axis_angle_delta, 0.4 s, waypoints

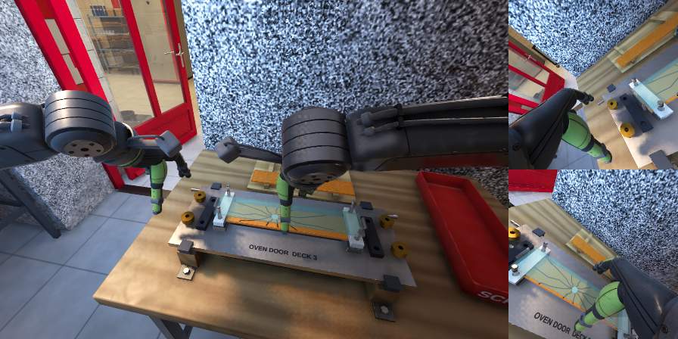R 407 6 126, 0 0 -100, 100 0 0, 96, tips 15 -13 123, 24 106 124, 6 107 125, -10 40 66, -21 39 60. L 406 257 126, 0 0 -100, -100 0 0, 96, tips 15 12 123, 24 -106 124, 6 -107 125, -10 -40 66, -22 -39 59. Base. Camera 107 18 430, 79 15 -59, 18 -98 0

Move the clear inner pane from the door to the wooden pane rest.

right position: 0.1 -0.3 -2.2; rotation: 0.95 0.31 0.00 0.5; gripper: 7.4; thumb: 0.0 1.6 0.1; index: 0.0 -1.6 0.1; middle: 0.0 -1.4 0.0; ring: 0.0 0.0 0.0; little: 0.0 0.0 -0.1
left position: 0.0 0.0 0.0; thumb: 0.0 0.1 0.0; index: 0.0 0.1 0.0; middle: 0.0 0.0 0.0; ring: 0.0 0.0 0.0; little: 0.0 0.0 0.0
